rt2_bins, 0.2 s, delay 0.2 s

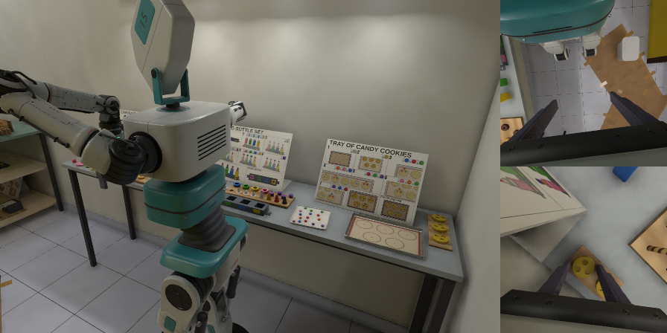R 369 -672 24, 0 0 -100, 86 51 0, 66. L 300 41 244, 0 0 -100, 0 100 0, 128. Base. Camera -515 757 688, 37 -85 -38, -92 -40 1

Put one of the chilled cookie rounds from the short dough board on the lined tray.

0 128 128 128 128 128 128 153 128 128 128 128 128 128 0 128 128 128
